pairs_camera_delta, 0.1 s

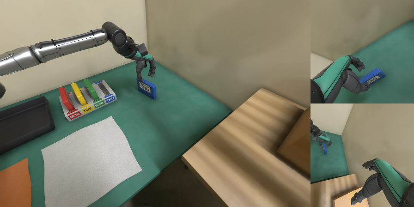R 265 -156 102, 1 69 72, 10 -72 69, 96, tips 15 -12 123, 21 106 124, 4 106 125, -13 107 122, -28 104 102. L -41 -120 566, 1 70 71, -66 54 -52, 44, tips 15 -17 125, 24 -76 126, 6 -76 125, -10 -40 66, -21 -39 60. Base. Head 6 38. Camera 1281, -1 -69 -72

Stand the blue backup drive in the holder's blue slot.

R: position x=+0 y=+0 z=+0 | L: position x=-1 y=+13 z=+15 grip=-11 thumb thumb_x=+0 thumb_y=-6 thumb_z=+0 index index_x=+0 index_y=+7 index_z=+0 middle middle_x=+0 middle_y=+4 middle_z=+0 ring ring_x=+0 ring_y=+0 ring_z=+0 little little_x=+0 little_y=+0 little_z=+0 | base forward=+0 left=+0 turn_left=+0.0 | head pan=-0.1 tilt=-0.2
